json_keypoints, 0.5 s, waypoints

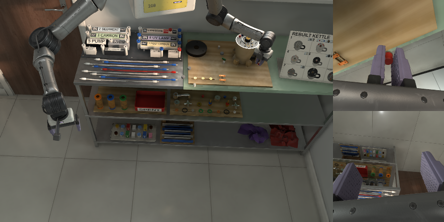R 490 -539 365, 0 0 -100, 0 -100 0, 94. L 128 599 149, 0 0 -100, 83 56 0, 14. Base. Camera 1278 -337 1456, -57 17 -80, 26 97 2
{"right": {"points": [490.4, -539.4, 484.7, 490.4, -482.4, 364.7, 490.4, -596.4, 364.6]}, "left": {"points": [127.6, 598.8, 269.4, 141.8, 608.2, 149.4, 113.8, 589.3, 149.3]}, "base": [0.0, 0.0, 0.000]}

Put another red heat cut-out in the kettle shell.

{"right": {"points": [490.2, -539.4, 484.8, 490.3, -482.4, 364.9, 490.3, -596.4, 364.8]}, "left": {"points": [-27.7, 637.6, 372.0, -14.7, 644.6, 252.0, -40.8, 630.3, 252.0]}, "base": [-0.1, -0.1, 0.000]}
